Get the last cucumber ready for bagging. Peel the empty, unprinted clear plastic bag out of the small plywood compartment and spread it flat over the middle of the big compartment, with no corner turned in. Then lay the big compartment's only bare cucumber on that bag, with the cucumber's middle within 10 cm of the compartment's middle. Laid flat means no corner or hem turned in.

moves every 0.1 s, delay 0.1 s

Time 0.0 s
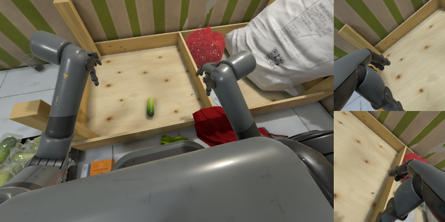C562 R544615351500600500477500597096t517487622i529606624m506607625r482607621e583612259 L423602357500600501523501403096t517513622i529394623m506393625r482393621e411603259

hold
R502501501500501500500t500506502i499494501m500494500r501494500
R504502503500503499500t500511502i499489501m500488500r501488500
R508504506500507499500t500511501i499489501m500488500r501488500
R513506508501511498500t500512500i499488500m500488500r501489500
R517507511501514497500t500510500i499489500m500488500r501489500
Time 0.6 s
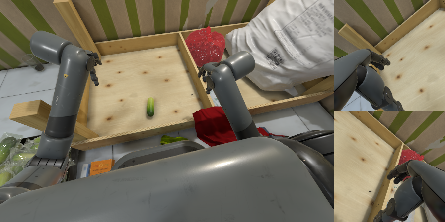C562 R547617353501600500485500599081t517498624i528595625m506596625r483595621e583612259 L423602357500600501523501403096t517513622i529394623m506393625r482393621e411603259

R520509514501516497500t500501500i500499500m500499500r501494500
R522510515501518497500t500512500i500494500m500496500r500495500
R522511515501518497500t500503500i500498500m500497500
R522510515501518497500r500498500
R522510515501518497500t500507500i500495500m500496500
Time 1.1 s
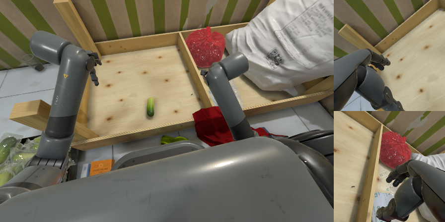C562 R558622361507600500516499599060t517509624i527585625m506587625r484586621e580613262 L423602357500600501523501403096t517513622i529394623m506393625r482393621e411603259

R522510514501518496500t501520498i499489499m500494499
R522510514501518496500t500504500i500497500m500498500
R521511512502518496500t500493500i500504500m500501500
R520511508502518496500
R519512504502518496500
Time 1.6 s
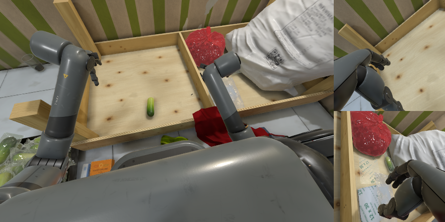C562 R570628368513599498549495587053t517513624i527582625m506583625r484585621e577613267 L423602357500600501523501403096t517513622i529394623m506393625r482393621e411603259

R517512500502518496500m500501500
R517513496502517495500
R517513495503517495500
R516513495503518495500
R516513495502518496500
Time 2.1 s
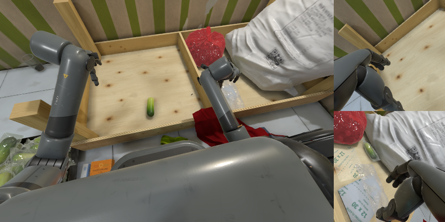C562 R580635367520598497574487566060t517508624i527585625m506585624r484585621e573614268 L423602357500600501523501403096t517513622i529394623m506393625r482393621e411603259

R516513495502517496500e497500504
R516513495502517495500
R515516494502516495500
R513520493502513497500
R510527492502509498500
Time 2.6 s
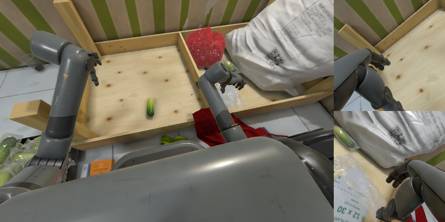C562 R588643363526596493589478539060t517508624i527585625m506585624r484585621e570615270 L423602357500600501523501403096t517513622i529394623m506393625r482393621e411603259

R508533490501506498500
R505534489500503499500
R503532490
R502526492
R501517494
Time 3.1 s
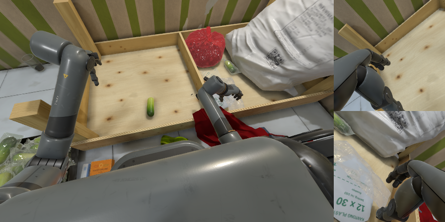C562 R592660358528596492592476532060t517508624i527585625m506585624r484585621e569616266 L423602357500600501523501403096t517513622i529394623m506393625r482393621e411603259

R500509497
hold
hold
hold
hold
R506502499
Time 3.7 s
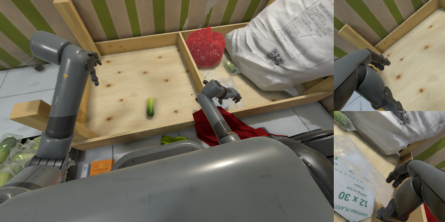C562 R592663357528596493592476532060t517508624i527585625m506585624r484585621e568616264 L423602357500600501523501403096t517513622i529394623m506393625r482393621e411603259

R513506497
R522511494e512498494
R527515493e514497493
R524518493e510498495
R517519495e506499498
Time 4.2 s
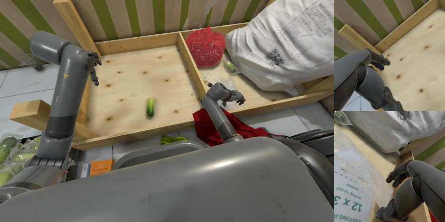C562 R600668355528596492592476532060t517508624i527585625m506585624r484585621e573615262 L423602357500600501523501403096t517513622i529394623m506393625r482393621e411603259

R509515498
R503510500
R500505500
hold
R500500500500501500500
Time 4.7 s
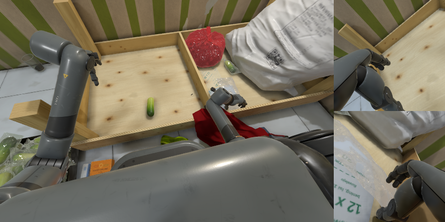C562 R605675354528596492592476532060t517508624i527585625m506585624r484585621e574615262 L423602357500600501523501403096t517513622i529394623m506393625r482393621e411603259

hold
hold
hold
R499502500
R499504500
R500505500
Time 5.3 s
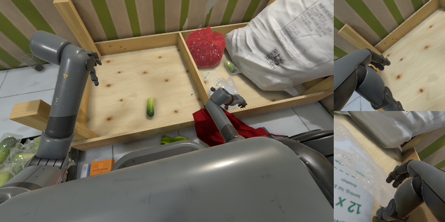C562 R605675354528596492592476531060t517508624i527585625m506585624r484585621e574615262 L423602357500600501523501403096t517513622i529394623m506393625r482393621e411603259

R500505500
R500505500
R500505500
R500505500
R500500500
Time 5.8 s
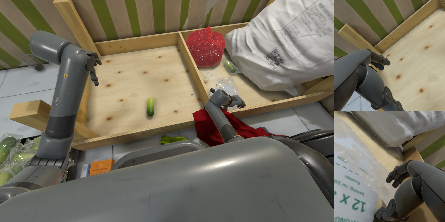C562 R605678354528596492592476531060t517508624i527585625m506585624r484585621e573615263 L423602357500600501523501403096t517513622i529394623m506393625r482393621e411603259

Rt501500500
hold
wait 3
R501501499t500502500i500497500m500497500r500497500
R503501499i500499500m500499500r501494500
R504502500t500507500i500496500m500498500
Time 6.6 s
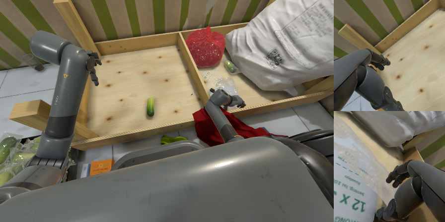C562 R605678354527596492592476531059t517508624i527584625m506584625r484584621e573615263 L423602357500600501523501403096t517513622i529394623m506393625r482393621e411603260

R504502501t500510500i500495500m500498500r500495500
R504502501t501513499i499493499m500496499
R505501501t501509499r500496500
R505500500t501510498i499493499m500494499r500495500
R504499499t500509499i499493500m500494500r501494500
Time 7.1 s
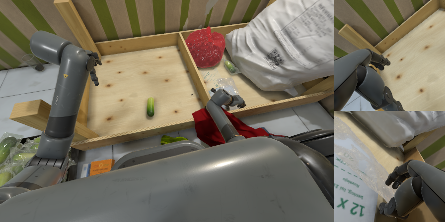C562 R607678355527596493592476532041t517521623i526576624m506580624r485577621e574615264 L423602357500600501523501403096t517513622i529394623m506393625r482393621e411603260

R503499499500500500500t500508499m500494500r500495500
R502499499t500506499i500495500m500494500r500495500
R501499499t500506499i500495499m500494500r500495500
Rt500505499i500495499m500495500r500495500
Rt500504500i500495500m500496500r500496500
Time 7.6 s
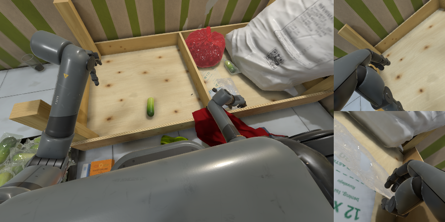C562 R608677354527596493592476531021t517532621i525567623m506570624r485569621e575615263 L423602357500600501522501403096t517513622i529394623m506393625r482393621e411603260

Rt500503500m500497500r500496500
Rt500499500i500499500r500496500
Rt500498501i500499500m500498500r500496500
Rt500496501r500497500
R497500502t500496502i500501501m500499501r500498500
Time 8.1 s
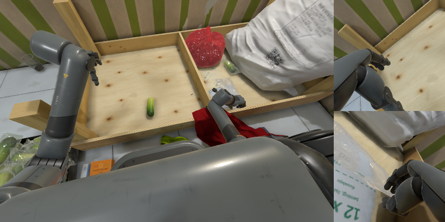C562 R608677354527596493592476532016t517533622i525564624m506566624r486563621e575615263 L423602357500600501523501403096t517513622i529394623m506393625r482393621e411603260

hold
Rr500499500 L500500500
Rm500499500r500498500
R500500501i500499500
Rr500498500 L500500500
R500499500t500502500i500498500m500499500
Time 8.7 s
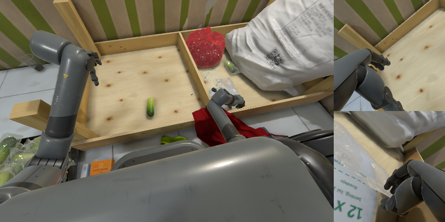C562 R607678355527596493592476532019t517529623i525565624m506565624r486560621e574615264 L423602357500600501523501403096t517513622i529394623m506393625r482393621e411603260

R501498500499500501500t500506498i500496499m500498499
R501498501499500503500t500510497i500494498m500496499
R500498502499500503500t501511497i500494498m500496499r500499500
R500499501499500503500
R500501500499500503500
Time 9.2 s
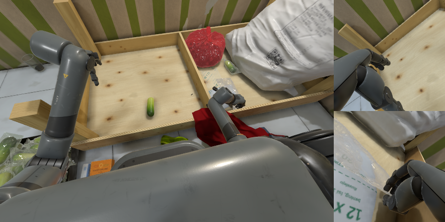C562 R607677355524597491593480532004t518539621i525558623m506561623r486559621e574615264 L423602357500600501523501403096t517513622i529394623m506393625r482393621e411603260

R499502499t500503500i500498500m500498500r500499500
R498502499500500501500r500499500
R497501499i500497500r500498500
Rt500503499m500498499r500498500
Ri500496500m500497500r500497500
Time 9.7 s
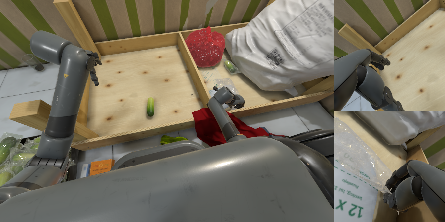C562 R606677355521597491593483532000t518542621i524557623m506559624r487557621e574615264 L423602357500600501523501403096t517513622i529394623m506393625r482393621e411603260

Rt500504499i500496499
hold
Rt500505498i500496498m500497499r500499500
Rr500499500
Ri500495499
hold
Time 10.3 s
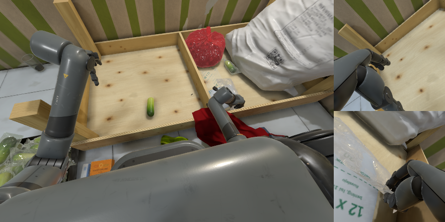C562 R606678355521597491593483532000t518542621i524556623m506557624r487554621e574615264 L423602357500600501523501403096t517513622i529394623m506393625r482393621e411603260

hold
Rt501505499r500499500
R501500499
R502500499
R502500499t501506498m500498499
Ri500495498m500497499
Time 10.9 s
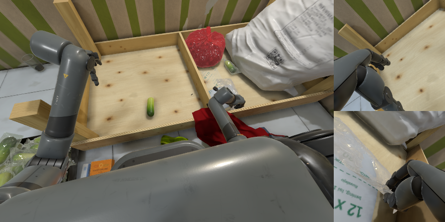C562 R607678354521597491593483532000t518542621i524556624m506557624r487553621e574615264 L423602357500600501523501403096t517513622i529394623m506393625r482393621e411603260

hold
hold
Rr500499500
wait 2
R500497501
R499492501
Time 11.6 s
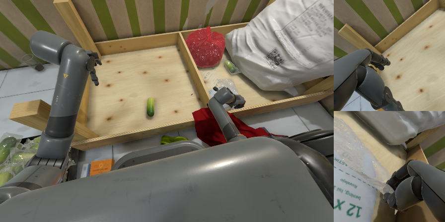C562 R607677354521597491593483532000t518542621i524556624m506556624r487552621e574615264 L423602357500600501523501403096t517513622i529394623m506393625r482393621e411603260

R499485502
R499479503
R499471506
R499464508
R498458510
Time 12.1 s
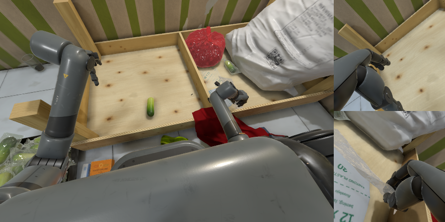C562 R607666356521597491593483532000t518542621i524556624m506556624r487552621e574615263 L423602357500600501523501403096t517513622i529394623m506393625r482393621e411603260

R497455511e505497511
R495452512500499500500
R494451512501497500500
R491451511502495500500
R487452510503492500500
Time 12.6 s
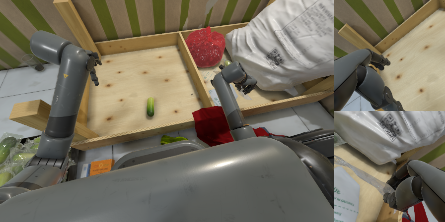C562 R604641363521597493592482535000t518542621i524556624m506556624r487552621e576613269 L423602357500600501523501403096t517513622i529394623m506393625r482393621e411603260

R484452510505490499500e506497505
R483453509506489499500e508496505
R484458508505489500500
R486465506504490500500
R490475505504493499500
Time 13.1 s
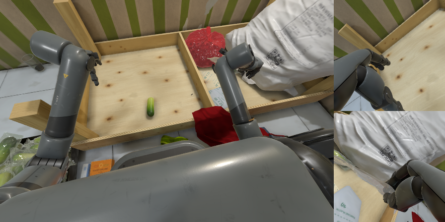C562 R596616368522597506584478550000t517542621i524556624m506556624r487552621e579612273 L423602357500600501523501403096t517513622i529394623m506393625r482393621e411603260

R494484503503496500500
R497493502501498500500
hold
R500500500
hold
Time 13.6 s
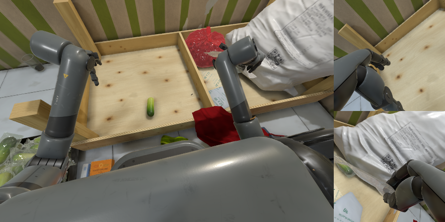C562 R594610369522597510581476554000t517542621i524556624m506556624r487552621e579611274 L423602357500600501523501403096t517513622i529394623m506393625r482393621e411603260

hold
hold
hold
hold
hold
R494501503500498500500
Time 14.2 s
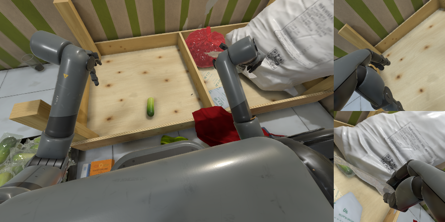C562 R594610369522597510581476554000t517542621i524556624m506556624r487552621e579611274 L423602357500600501523501403096t517513622i529394623m506393625r482393621e411603260

R487501506500497500500
R477502511500494499500
R468503515501491499500
R460504519501489499500
R454505522501488499500e491498515
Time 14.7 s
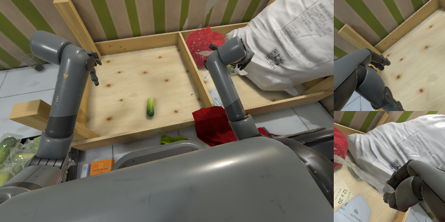C562 R582611375522597513574475562000t517542621i524556624m506556624r487552621e577611276 L423602357500600501523501403096t517513622i529394623m506393625r482393621e411603260

R452505523501488499500e491497517
R452505523501487499500
R452505524501487499500
R452504524501487499500t501506498
R452504523501487499500
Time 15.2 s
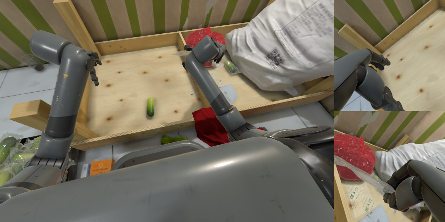C562 R556614388521596519557472577000t517542621i524556624m506556624r487552621e570610286 L423602357500600501523501403096t517513622i529394623m506393625r482393621e411603260

R452505522501487499500
R452507521501487499500
R452508518502486499500
R451512513502486499500e489495510
R451515508501486500500e490496507
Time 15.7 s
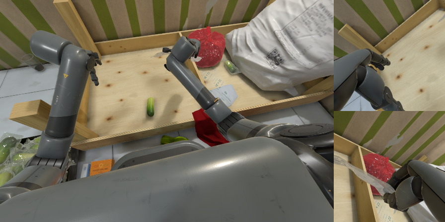C562 R529618399518595526535469588000t517542621i524556624m506556624r487552621e561607294 L423602357500600501523501403096t517513622i529394623m506393625r482393621e411603260

R451518504501485500500e489499504
R451520502501484500500e489500502
R451521501501485500500e488499503
R451521501501485500500
R451521501501484500500
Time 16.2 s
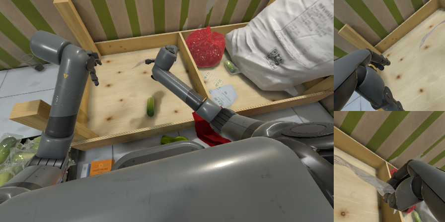C562 R501628401511594532509467594000t517542621i524556624m506556624r487552621e555606298 L423602357500600501523501403096t517513622i529394623m506393625r482393621e411603260

R451521501501484500500e492491512
R455522500501486500500e493490514
R463524500501488501500e493491512
R474529499500491501500e496493509
R488533499500494501500e497497504
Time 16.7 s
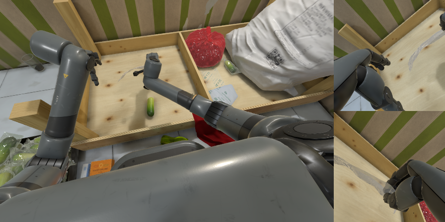C562 R477640401503594535484466593000t517542621i524556624m506556624r487552621e549602303 L423602357500600501523501403096t517513622i529394623m506393625r482393621e411603260

R500538498500496501500
R507541497
R511542497
R511540496
R510537496
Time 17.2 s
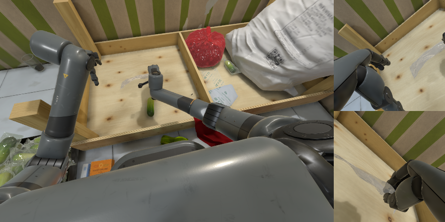C562 R478662400501594535480466592000t517542621i524556624m506556624r487552621e547602303 L423602357500600501523501403096t517513622i529394623m506393625r482393621e411603260

R508532497
R506524499501500500500
R505518499
R504511499
R502507499
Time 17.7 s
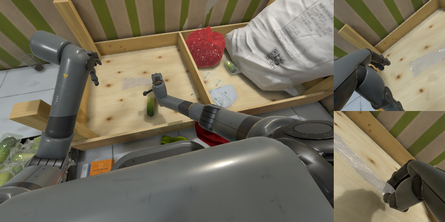C562 R481676398501593536480465592000t517542621i524556624m506556624r487552621e543602301 L423602357500600501523501403096t517513622i529394623m506393625r482393621e411603260

hold
hold
hold
hold
R501500499
R501500496500499500500
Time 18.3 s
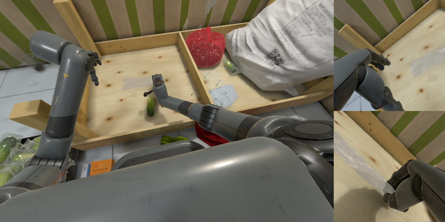C562 R482677398501593536480465592000t517542621i524556624m506556624r487552621e542602301 L423602357500600501523501403096t517513622i529394623m506393625r482393621e411603260

R500500493500497500500
R500500491500496500500
R500500490500496500500
R500500489500496500500
R500500492500497500500
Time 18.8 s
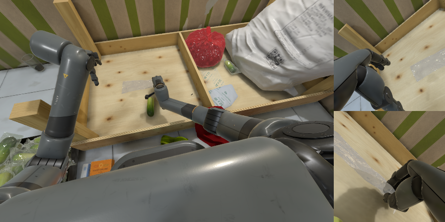C562 R482677394499593536475465590000t517542621i524556624m506556624r487552621e547605299 L423602357500600501523501403096t517513622i529394623m506393625r482393621e411603260

R500500495499498500500
Re504499502
hold
hold
hold
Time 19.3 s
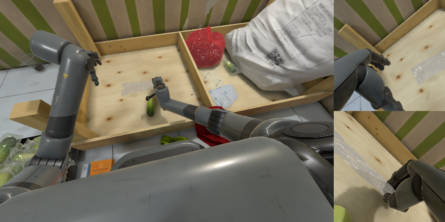C562 R482677392498594535472466590000t517542621i524556624m506556624r487552621e551605298 L423602357500600501523501403096t517513622i529394623m506393625r482393621e411603260

Rt501504499i500497499m500500499r500502500
Rt500493501i501506501m500508501r499509500
Rt500481502i501516501m500514501r498520500
Rt500477502i502519501m500518501
Rr499511500
Rr499507500
hold
